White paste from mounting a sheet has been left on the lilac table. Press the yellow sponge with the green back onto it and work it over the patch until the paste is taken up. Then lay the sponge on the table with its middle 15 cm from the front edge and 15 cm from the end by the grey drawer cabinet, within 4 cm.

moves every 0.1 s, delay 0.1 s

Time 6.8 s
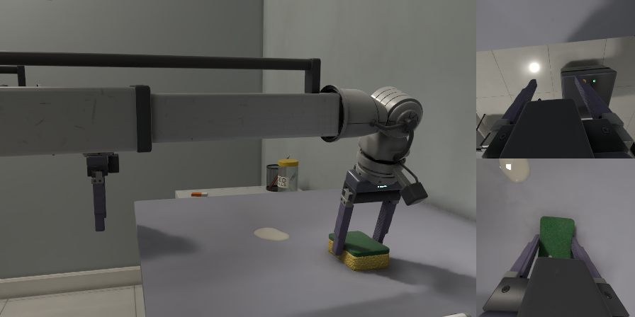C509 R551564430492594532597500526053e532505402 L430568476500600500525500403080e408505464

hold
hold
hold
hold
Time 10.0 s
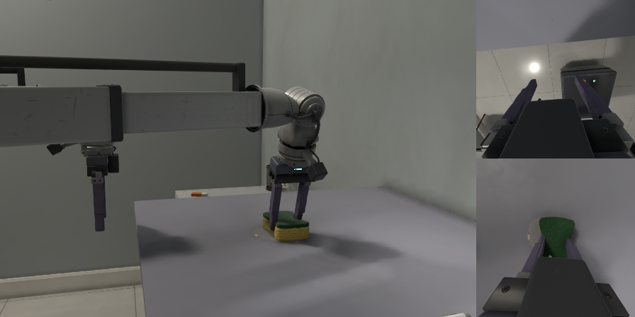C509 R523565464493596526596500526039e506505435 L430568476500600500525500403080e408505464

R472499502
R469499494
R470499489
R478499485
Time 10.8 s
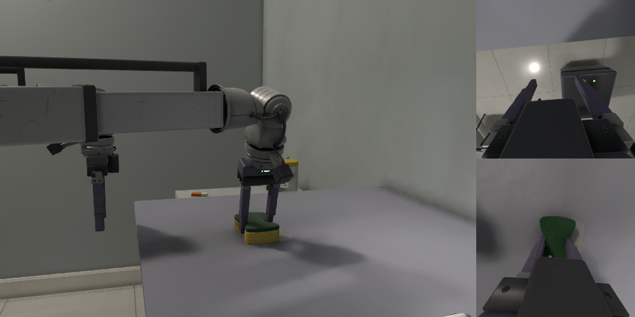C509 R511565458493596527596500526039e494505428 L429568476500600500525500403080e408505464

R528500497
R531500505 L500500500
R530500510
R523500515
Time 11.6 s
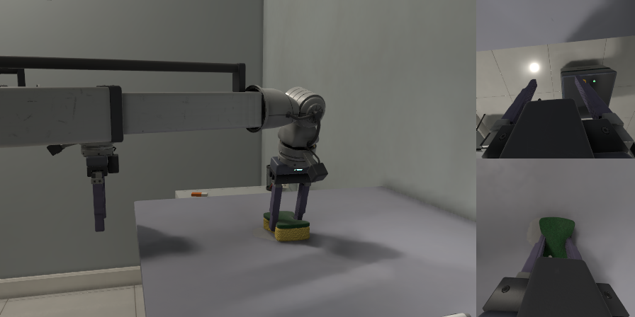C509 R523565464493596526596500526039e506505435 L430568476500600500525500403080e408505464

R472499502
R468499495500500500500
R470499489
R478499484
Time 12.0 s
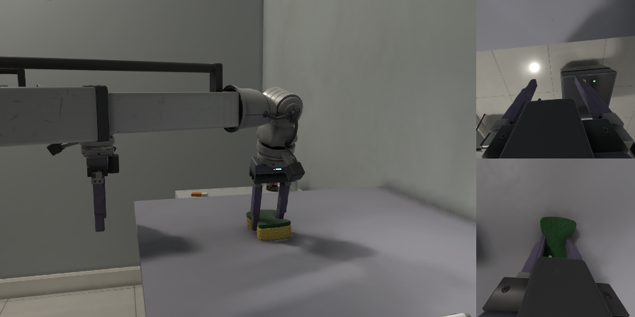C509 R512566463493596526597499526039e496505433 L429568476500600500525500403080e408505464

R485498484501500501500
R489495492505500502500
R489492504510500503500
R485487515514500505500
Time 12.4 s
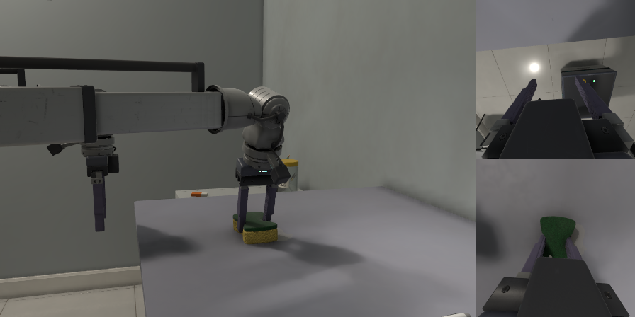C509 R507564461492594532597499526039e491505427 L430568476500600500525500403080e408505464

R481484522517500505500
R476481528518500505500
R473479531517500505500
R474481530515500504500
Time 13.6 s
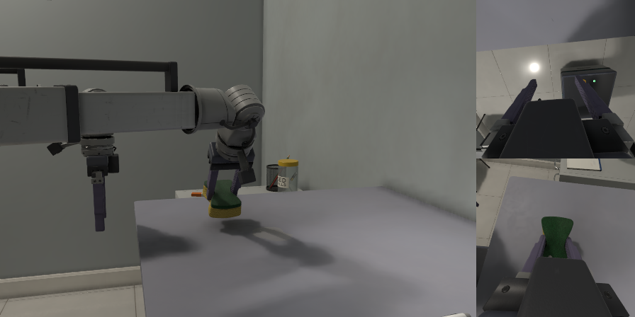C509 R491554482483577561596500526039e481505429 L430568476500600500525500403080e408505464

R483514531489500497500
R484518529485500496500
R487517523484500495500
R490514517486500496500
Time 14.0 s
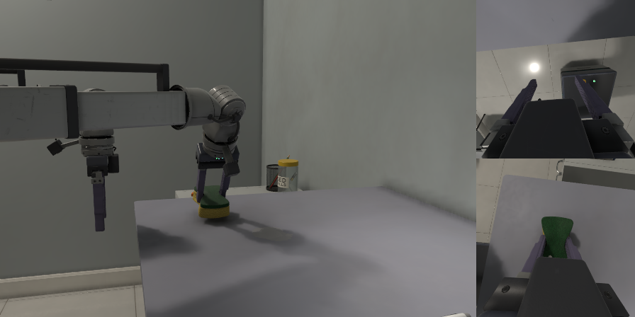C509 R485560493487588546596500527039e474505448 L430568476500600500525500403080e408505464

R492510512488500497500
R496507507491500498500
R498504503494500498500
hold
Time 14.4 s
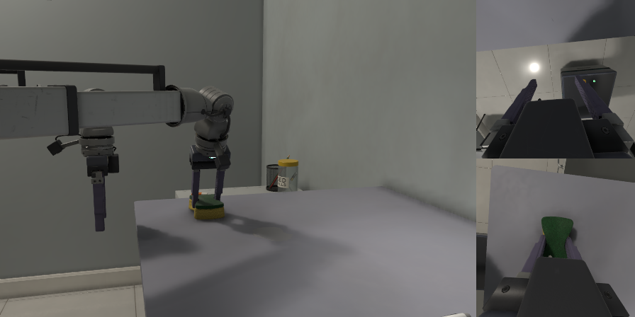C509 R483564497491594534596500526039e471505458 L430568476500600500525500403080e408505464

hold
hold
R500499500500500500540
R500499499500500500540
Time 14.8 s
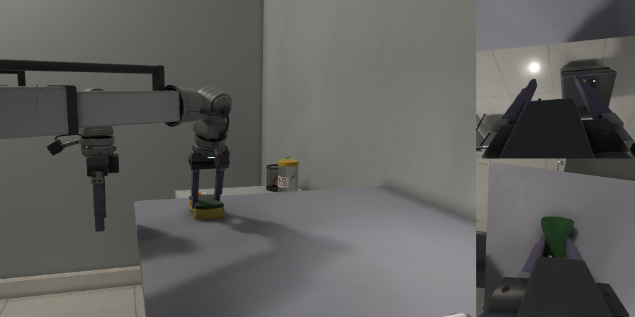C509 R483564497491594533596500527039e471505458 L429568476500600500525500403080e408505464

R500499499500500500540
R500499500500500500540
R500499500500500500530
hold
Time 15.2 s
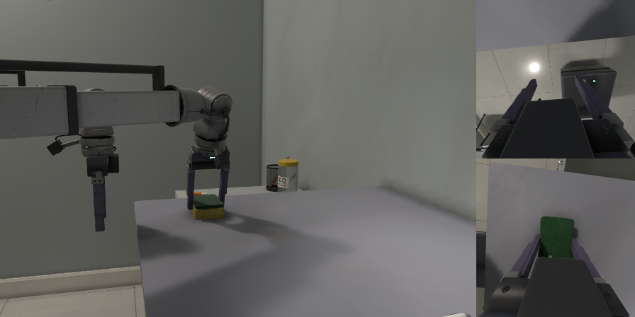C509 R483564497491594533596500527069e471505459 L429568476500600500525500403080e408505464

hold
hold
R500497499503500501500
R500493498507500502500
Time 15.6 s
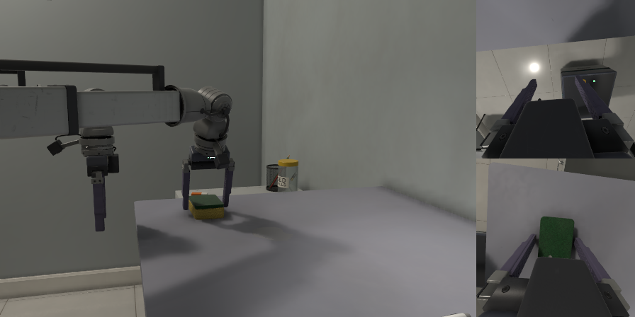C509 R483564497491594534596500527080e471505458 L430568476500600500525500403080e408505464

R501489495511500503500
R502484491515500504500
R504481485517500505500
R505479480517500505500
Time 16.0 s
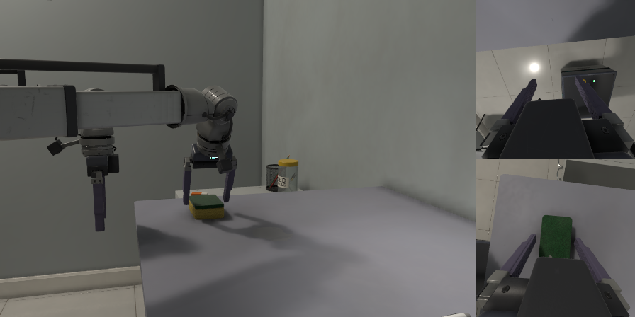C509 R483559494486585550596500527080e473505446 L430568476500600500525500403080e408505464

R507477474517500504500
R508475468517500504500
R510474463517500505500
R511474460516500505500
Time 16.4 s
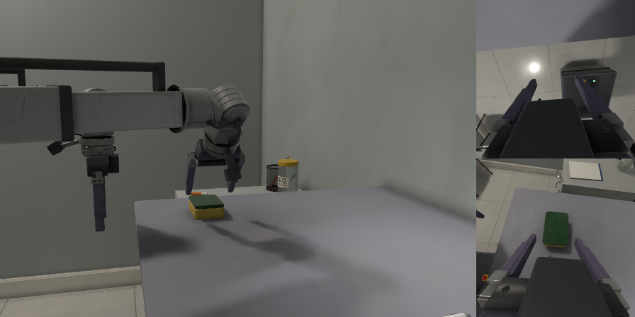C509 R487549482481571568596500527080e478505425 L430568476500600500525500403080e408505464

R510477463513500504500
R508482470510500503500
R505488481506500502500
R503494491
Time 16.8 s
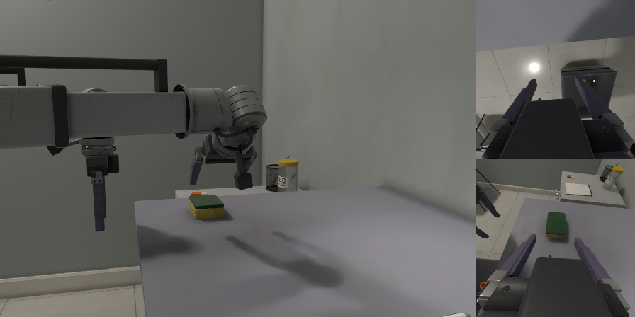C509 R490542470478559578596500526080e481505409 L430568476500600500525500403080e407505464

hold
hold
hold
hold
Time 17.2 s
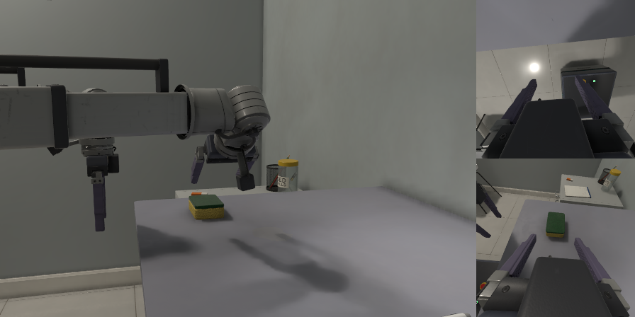C509 R490542469478559578596500526080e482505408 L430568476500600500525500403080e408505464

hold
hold
hold
hold
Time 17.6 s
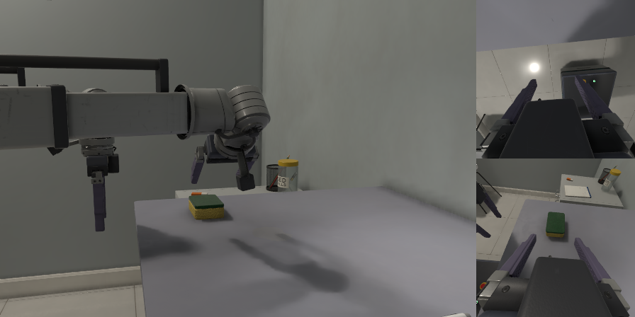C509 R490542469478559578596500526080e482505408 L430568476500600500525500403080e408505464

hold
hold
hold
hold
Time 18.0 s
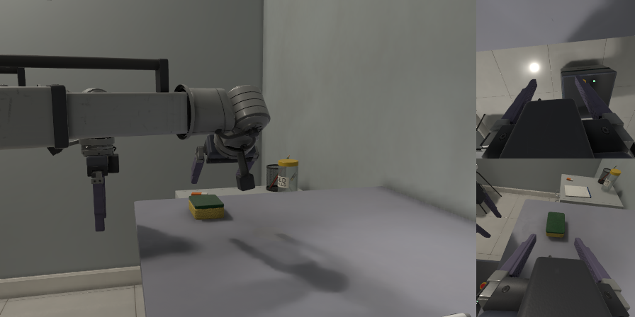C509 R490542469478559578596500526080e482505409 L430568476500600500525500403080e408505464

hold
hold
hold
hold
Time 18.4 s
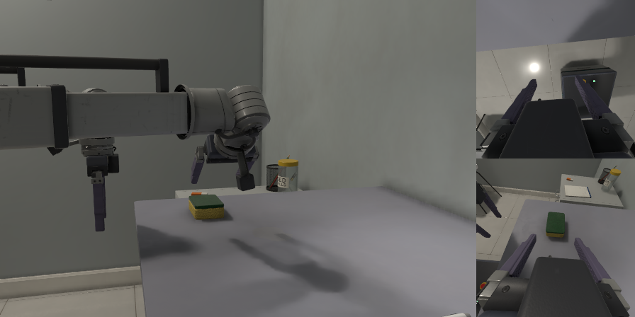C509 R490542469478559578596500526080e482505409 L430568476500600500525500403080e408505464

done
